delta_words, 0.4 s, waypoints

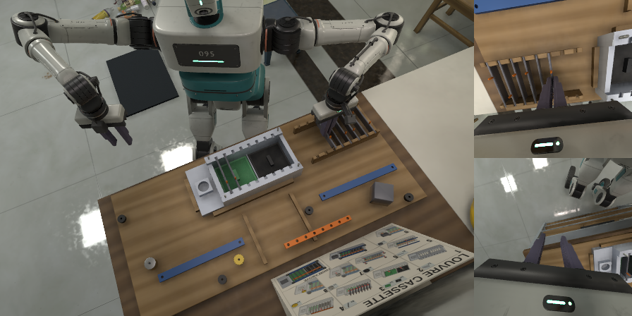R -437 855 499, 0 100 0, 100 0 3, 40. L 238 936 556, 0 100 1, -92 0 -39, 4. Base. Camera 1006, -6 89 44, 100 7 0

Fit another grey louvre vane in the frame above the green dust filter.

R right 0 L left 50 up 60 near 20 tipaway 0 close 4 B499500500
